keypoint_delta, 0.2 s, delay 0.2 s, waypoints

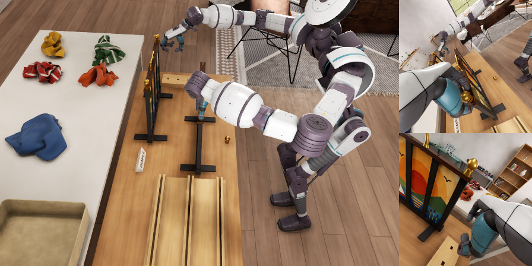R -119 1207 2037, -10 99 -7, -99 -11 -13, 22, tips 24 29 134, 25 88 135, 9 54 93. L 50 1054 1292, 0 100 0, 0 0 -100, 37, tips 22 -29 153, 33 -86 155, 9 -86 154. Base. Camera 1453, 3 67 74, 100 -4 0

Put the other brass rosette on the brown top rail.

R443578538511500504510504514t500500500i500500500m500500500 L500500501499500494499500503t500500500i501500500m500500500 B500500500
